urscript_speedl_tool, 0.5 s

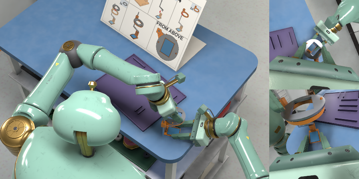R 109 1347 812, -83 50 24, 27 0 96, 37. L 101 1235 817, 44 89 11, 25 0 -97, 52. Base. Camera 1363, -2 80 59, 100 3 0

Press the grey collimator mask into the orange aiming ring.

speedl(in_tool([0.000, 0.000, 0.000, 0.00, 0.00, 0.00]), a=5) # right
rq_move(195) # right
speedl(in_tool([-0.014, 0.000, 0.026, 0.00, 0.00, 0.00]), a=5) # left
rq_move(134) # left
set_base([0.000, 0.000, 0.000])
